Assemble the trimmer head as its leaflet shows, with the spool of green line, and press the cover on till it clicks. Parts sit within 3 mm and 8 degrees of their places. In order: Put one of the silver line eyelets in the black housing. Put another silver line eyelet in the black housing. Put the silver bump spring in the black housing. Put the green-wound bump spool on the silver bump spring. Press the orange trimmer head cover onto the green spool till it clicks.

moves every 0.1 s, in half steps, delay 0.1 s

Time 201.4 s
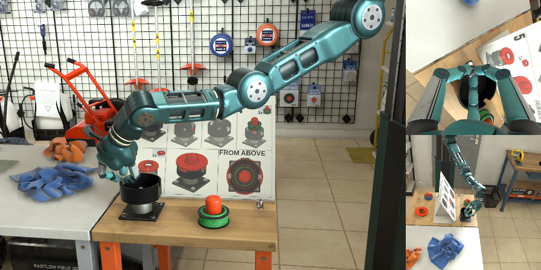C516 R448601512493581558589479540009t500486652i509505650m487507652e529544510

Rt500498500i502501500m499501499
Rt500498500i503502500m498501499
Rt500497500i503502500m497502500
Rt500496500i504502500
Ri505503501
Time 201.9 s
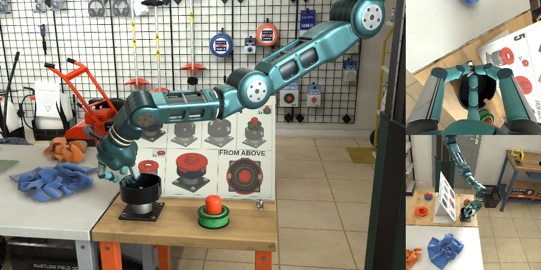C516 R448601512493581558589479540017t500482652i512507650m484509651e529544510

Rm498501501
Ri503502502
hold
hold
R500480500i501500500
R502458501t500497500i503502500m497502500
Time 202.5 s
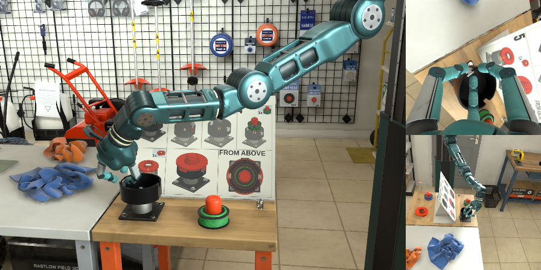C516 R448601512493581558589479540023t500480652i517510653m483510652e529545510

R501432506498500499500t500496500
R504414515495500497500i503502500
R507396532488500496500
R512390550482500495500
R516392569476500493500
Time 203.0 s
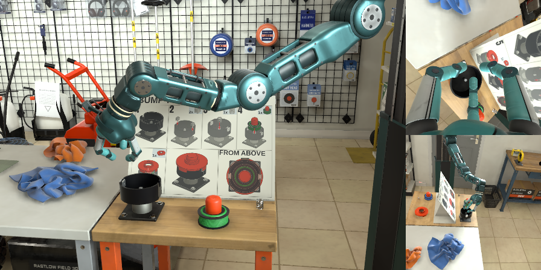C516 R449580516494585553589480542030t500476652i520512652m480512652e528546515

R519402581471500492500
R523414594464500492500
R525422602461500493500
R529434610458500493500
R531444616457500495500
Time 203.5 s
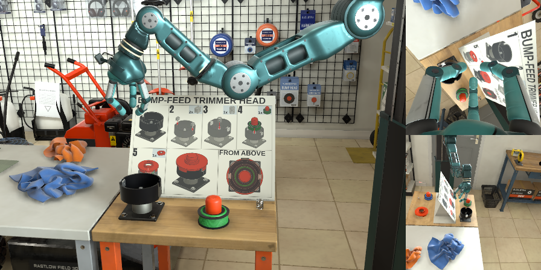C516 R454557538498596526587489547031t500476652i521512652m480512652e522541537

R538460621456502497500
R541470623455502498500
R545486621456502501500
R550500622457502507500
R554518615462504510500
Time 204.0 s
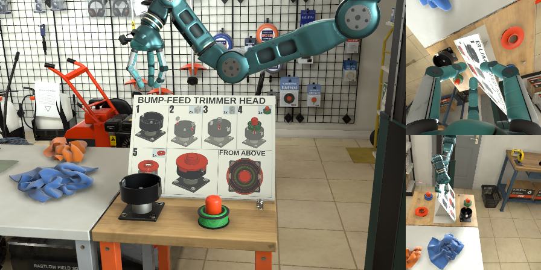C516 R465549568498599488588507548031t500476652i521512652m480512652e527539569

R560532610467504513500
R563546599473506515500
R569558591478508514500
R572566579485508511500
R573572570493506510500
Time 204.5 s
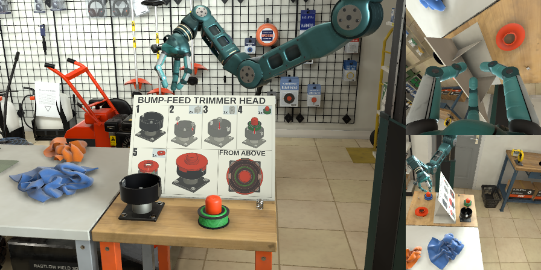C516 R480560594485592464587529539031t500476652i521512652m480512652e547552587

R577580561501506506500
R580582550507508500500
R582584540513508495500
R584584533518506491500
R586586527521506488500
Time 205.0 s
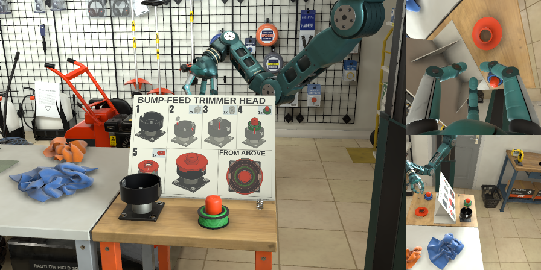C516 R501581608481593469589530534031t500476652i521512652m480512652e564566586

R585586522523506484500
R584588516526506484500
R581588512527504482500
R572582508524504483500
R557570505521504483500
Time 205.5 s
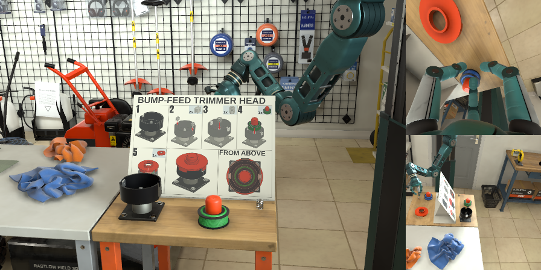C516 R523604614493599491593510534031t500476652i521512652m480512652e576579575

R537554503515502489500
R520540502508500491500
R509520501
R503508499501500498500
hold
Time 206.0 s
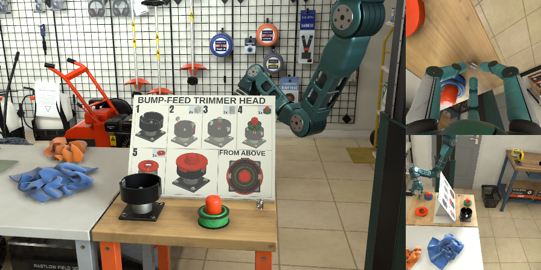C516 R530614615500600500594500533031t500476652i521512652m480512652e580582569

hold
R500514500
R498530499
R498536499t500503499i495497498m504497498
R500530500t500501500i499499500m501500500
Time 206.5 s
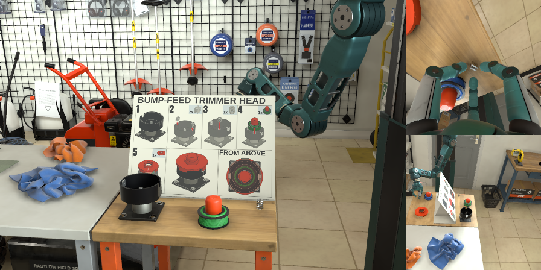C516 R530618615501600500594499533030t500476652i521512652m480512652e580583568

R500518500t500503499i497498499m503498499
Rt500499501i502501501m498501501
hold
R500500500t500501501i499499501m501500501
Rt500505500i496498500m503498500
Rm504498500
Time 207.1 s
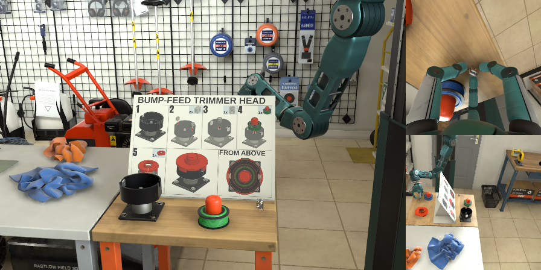C516 R530622615500600500594500533027t500478653i519511653m481511652e581583567

Rt500505500i495497500m504498500
Rt500505500i496498500m504498500
Rt500505500i496498500m504498500
Rt500505500i496497500m504498500
Rt500505500i496497500m504498500
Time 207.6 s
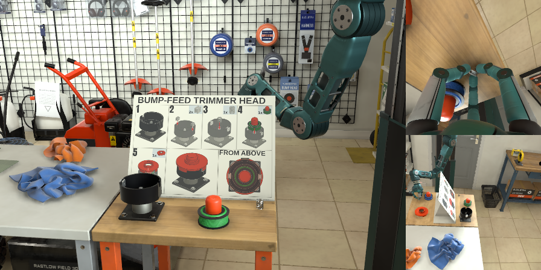C516 R530622615500600500594500533013t500486653i513507653m487508653e581583567

Rt500502499i497498499m503498499
Rt500503498i495497497m505497497
Ri495497496
hold
hold
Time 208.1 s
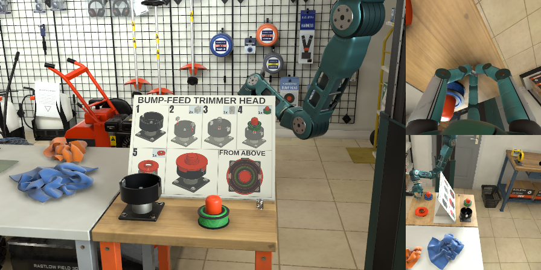C516 R530622615500600500594500533010t500488652i512507652m488507652e581583567

hold
R498482499499500502500t500505497i492496496m508495495
R494460498498500503500t500507496i490494494m511494494
R477438499494500505500i489494494
R458426498487500508500
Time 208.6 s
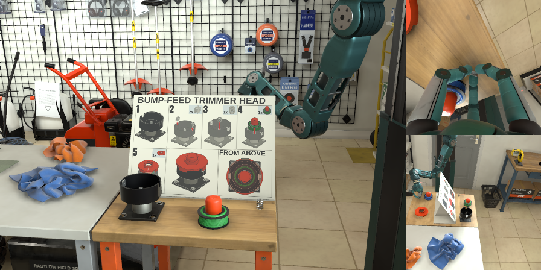C516 R529616614499600499594502533007t500490651i511507652m488507652e579582570

R440412495482498509500t500504498
R430406493480496511500
R425404489479496512500m511495494
R424406484479496512500i489495494m511495494
R422406480480496511500
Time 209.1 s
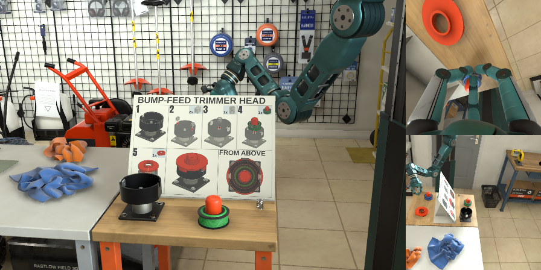C516 R512593612490598483593516534007t500490651i511506652m488507652e567571582

R421408477483496510500
R419410473486496510500i489495494m511495494
R419412469487496508500i489495494m511495494
R420414462491496506500i488495494m511495494
R420418454495496504500i488495494m511496494
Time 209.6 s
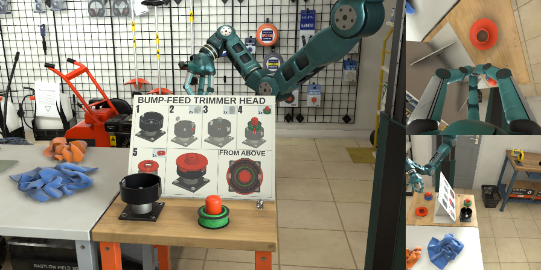C516 R491569605484594469590527535007t500490651i511506652m489507652e552556588

R420424443501496503500i488495494m511496494
R423428435504494501500t500503499i488495494m511496494
R428438421511492498500i488495494m511496495
R430448411515490496500i488495494m511496495
R439464398519486494500t500504498i488496494m511496494
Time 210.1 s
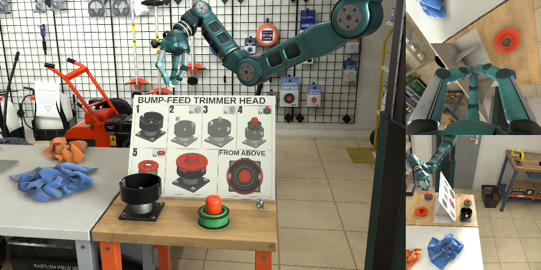C516 R472551588486595472588525541007t500490651i511506652m488507652e535542581

R446478388522482493500i488496494m512496494
R460500382523478494500i488496494m512496494
R471518380523472494500i488496494m512496494
R486538383521468495500i488496494m512496494
R495550387517464497500i488496494m512496494
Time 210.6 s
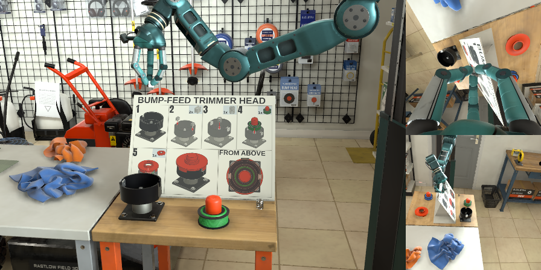C516 R461550559496599489578510561007t500490651i511506652m489507652e524539559

R506562392511460498500i488496494m512496494
R512568399508460498500t500503499i488496494m512496494
R518576403506458499500i488496494m512496494
R520580407504458501500i488496494m512496494
R522584411503458499500i488496494m512497494
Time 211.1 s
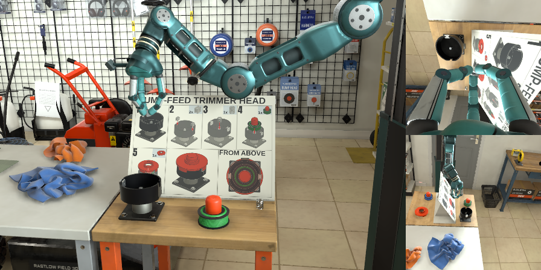C516 R464568532499600498552502586007t500490651i511506652m489507652e527550543

R525586415501458498500i488496494m512497494
R527586422499458497500i488496494m512497494
R525582432499462497500i488496494m512497494
R519572448499472497500i488496494m512497494
R515560464498480499500i488496494m512497494
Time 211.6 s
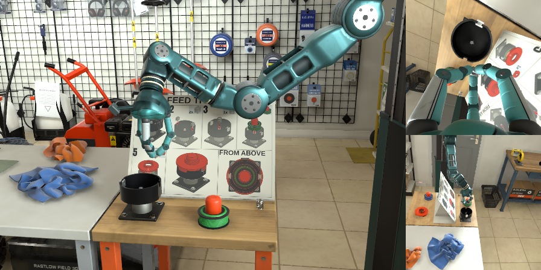C516 R470589512501600500518500598007t500490651i511506652m489507652e533559533

R507544483i488496494m513497494
R503532495i487496494m513497494
R500516500500500500500i488496494m512497494
Ri488496494m512497494
Ri487496494m513497494
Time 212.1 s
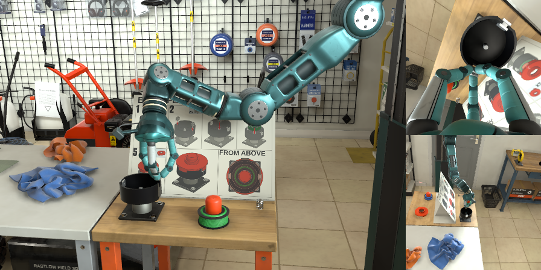C516 R471598508502600499512501599007t500490651i511506652m489507652e535561532

Ri487496494m513497494
Ri487496494m513497494
R504500498503502502500t500502499i487496494m513497494
R505502496505504503500i487497494m512497494
R505504496505504503500i487497493m512497494
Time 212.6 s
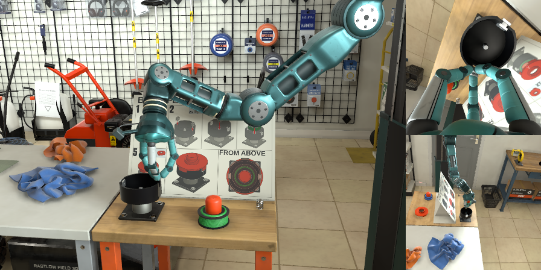C516 R472599508501600501513499599007t500490651i511506652m489507652e536562531

R501504498i487497493m513497494
R498504499i487497493m513497494
R497504501i488497494m512498494
R496502502i488497494m512498494
Ri487497494m512498494
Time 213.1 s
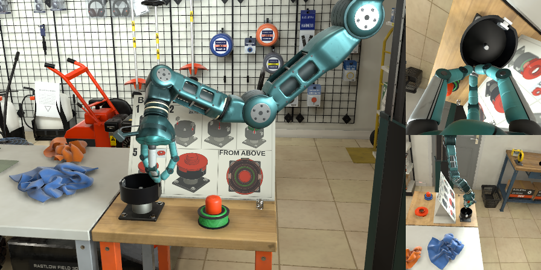C516 R472600508500600502514498599007t500490651i511506652m488507651e536563531

R497500501i487497494m512498494
Ri487497494m513498494
Ri487497494m513498495
R501502498i487497494m512498495
R503502499i487497493m513498494
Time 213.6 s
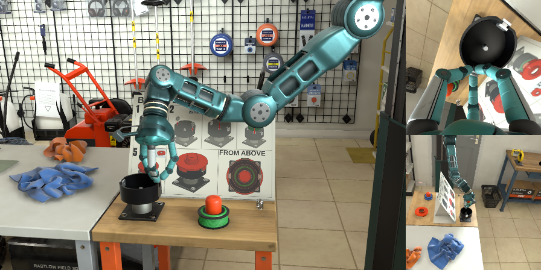C516 R471600508500600502514498599008t500490651i511506652m488507652e536562531

R503502499i487497493m513497493
R502504501i487497493m514497493
R500506500i487497494m512498494
Ri487497494m512498495
Ri487497494m512498495
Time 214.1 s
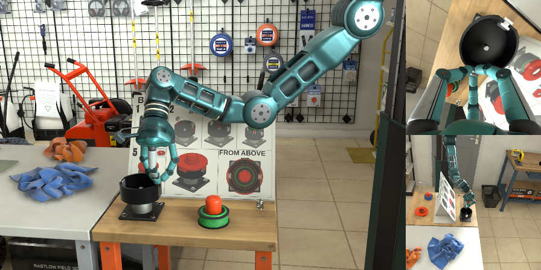C516 R472601508500600502514498599007t500490651i511506652m489507651e537563531

Ri487497494m513498494
Ri486497493m514497493
Rt500501499i490498495m510498495
Rt500501500i496499499m504499499
Rt500499500i501500500m499500500
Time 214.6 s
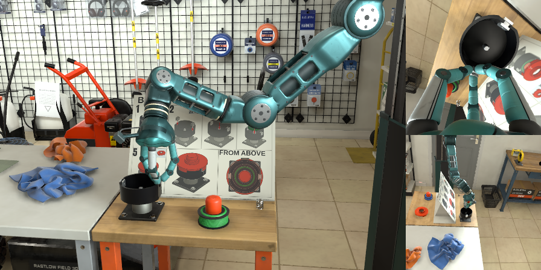C516 R472601508500600502514498599008t500489651i511507652m488507652e537563531

Rt500499500i501501500m499501500
Rt500497500i501501500m498501500
Rt500497500i502501499
Rt500495500i503502499m497502499
Rm497501500
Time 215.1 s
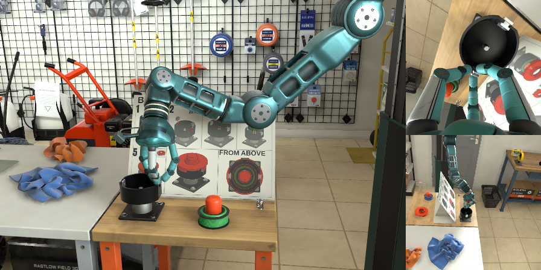C516 R472601508500600502514498599014t500486651i514508651m486508652e537563531

Rt500496500i501501500m499501500
hold
hold
Rt500501501
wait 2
Rt500501500
R499498502
R502484501
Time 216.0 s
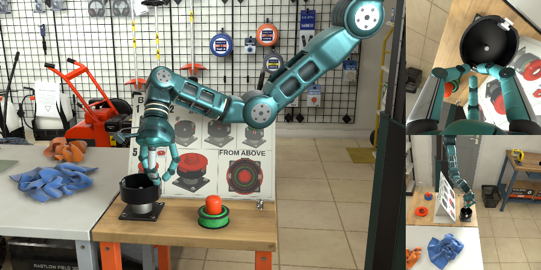C516 R472600508500600502514498599018t500484652i515509651m484509652e537563531

R509468497503504499500t500497500i502501501m498501500
R541468487509512501500t500490500i507504501m493504500
R575480479513522502500t500490501i508504501m493504501
R605498475514530505500t500492501m494503501
R618508477510534507500
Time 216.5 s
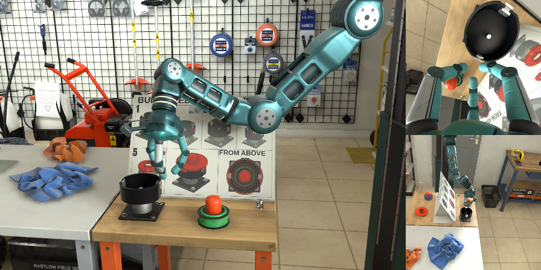C516 R485595505498600509528492596034t500474653i522513652m478513652e546571527

R625516484498534513500
R628516494488528518500
R628520508483518517500
R622524521482506512500
R615532533486492500500
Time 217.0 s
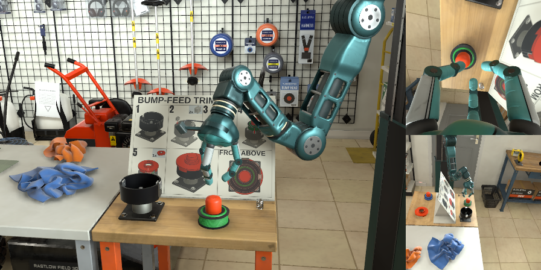C516 R514599504487599503547504588037t500473653i523513653m477513653e580588532

R606540539494480488500
R588546539501474481500
R567548534504476481500
R542544524506482485500
R524536514504490491500
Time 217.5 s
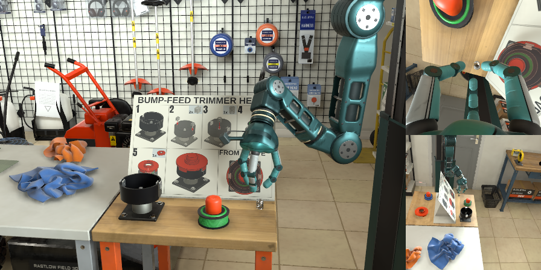C516 R537609513497600498532503595037t500473653i523513653m477513653e598591538

R510522507
R503508502501498498500
hold
hold
R491514499500510500500
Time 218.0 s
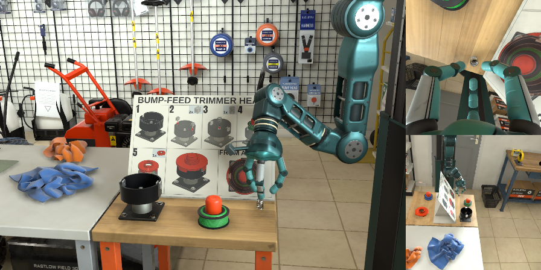C516 R540613514500600500529500596037t500473653i523513653m477513653e600591538

R486526500500518500500t500504500i497499500m503498500
R490534500500516500500t500504499i496498499m504498499
R496534499t500507498i493496497m508496497
R500522500t500502500i499499500m501499500
R500508500t500500501
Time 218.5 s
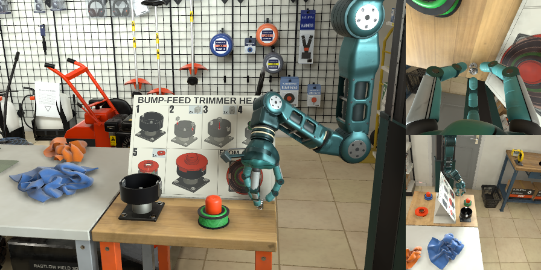C516 R538620514500600500538500593025t500479652i518510651m482510651e603591538

Rt500498501
Rt500502500i499500501m501499501
Rt500506500i496498500m504498500
hold
Rt500505500i495497500m505497500
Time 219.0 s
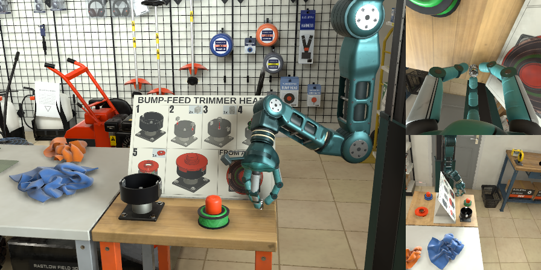C516 R537620514500600500538500593021t500482653i517510652m483510652e603591538

Rt500505500i496498500m504497500
Rt500505500i496498500m504497500
Rt500502499i498499499m503498499
Rt500505497i493496496m507496496
Ri492496495m508496495
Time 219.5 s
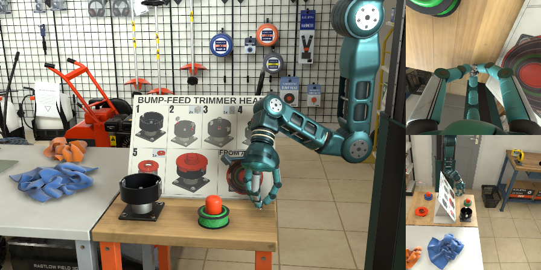C516 R538620514500600500538500593016t500485653i515509653m486508653e603591538

Ri493496496
hold
hold
R498482499
R494462498502502501500
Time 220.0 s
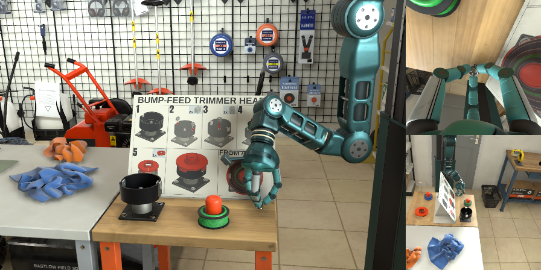C516 R538619514500600500538500593015t500485653i515508652m486508652e603591538

R470446494507508505500
R446442490510514507500
R419440483513518509500
R403442479515518510500
R392448477514514507500
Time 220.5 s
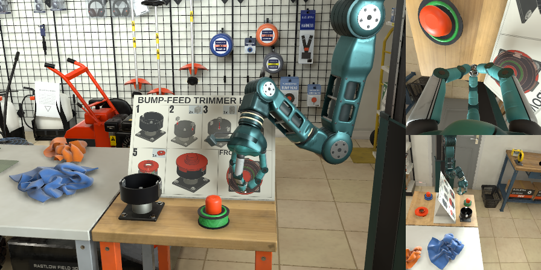C516 R522605511494599509549495587015t500485653i515508652m486508652e583589534

R388454479513510502500
R384464481507500493500
R381472486502490487500
R378478494497478483500
R377480498491470484500
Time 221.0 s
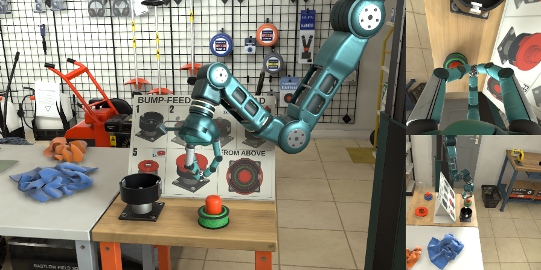C516 R492596507501599515545486588015t500485653i515508652m486508652e551575526

R381484508485466490500
R385486515482464498500
R399490520479466505500
R416498520480472508500
R441512515485482507500
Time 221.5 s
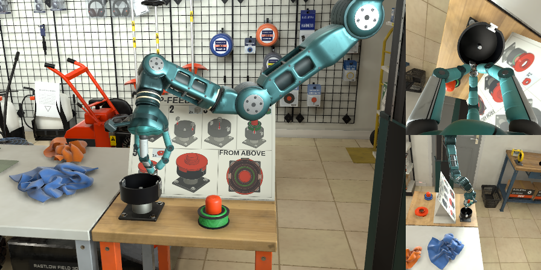C516 R464593509502600502517497598015t500485653i515508652m486508652e529553531

R464520509491490506500
R485516504
R496506502498498503500
hold
Rt500506497i494496497m506497497
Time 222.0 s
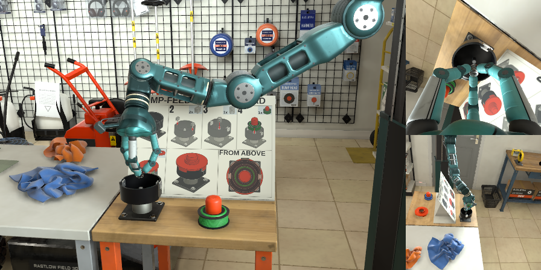C516 R460595510500600498512502599015t500485653i515508652m486508652e527550533

R500502500499500502500
R502506501497500508500
R503512502494502513500
R506518502491502516500
R506522502492502519500
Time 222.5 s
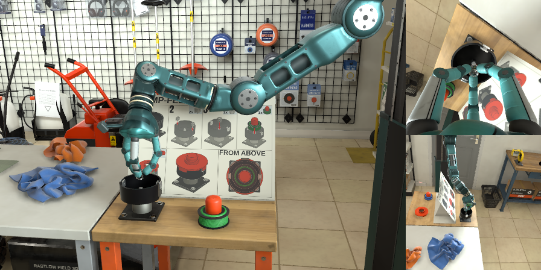C516 R460597511492600494513507599015t500486652i515508652m486508652e531556535

R503530502495500514500
R500536500
R498534499499500502500
R500528500
R500524500
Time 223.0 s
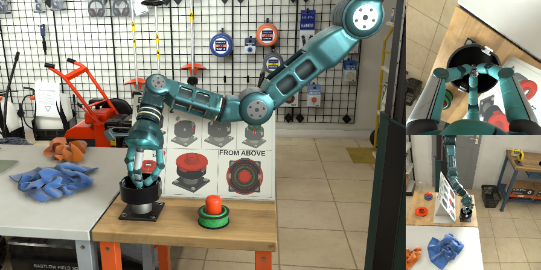C516 R460605511485599492513510599015t500486652i515508652m486508652e536562535

R500520500
R502516501
hold
hold
R500506500502500494500
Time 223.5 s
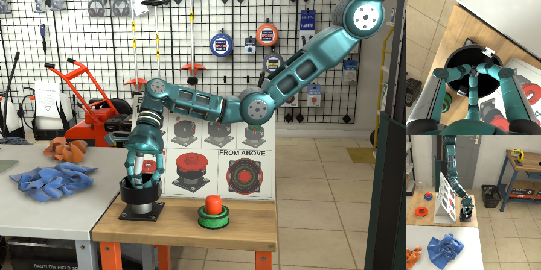C516 R460607511486599492513510599015t500485652i515509652m487508652e535562535

R499502497505500489500
R499502497506500487500
R498502499505500489500t500504498i495497498m504498498
R498500499505500493500t500501499i498499499m502499499
Rt500499500i501500500m500500499
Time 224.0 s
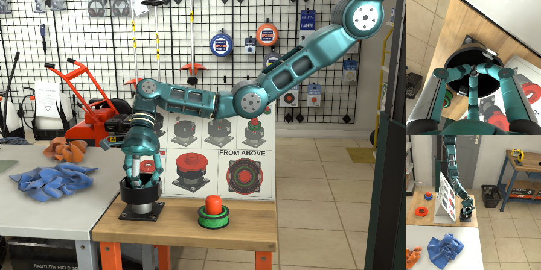C516 R460608511496600497513504599016t500485652i515509652m486508652e531556534

Rt500499500i501501500m499500500
Rt500498500i502501500m499501500
Rt500497500i502501500m498501500
Ri502501500m498501500
Rt500497500
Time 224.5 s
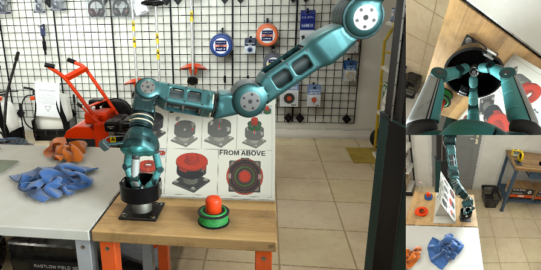C516 R460608510495600497513503599021t500481652i518510652m484509652e531556534

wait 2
Rm498501501
Ri499500500
hold
R500498500
R500484500
R503464499
R507446497
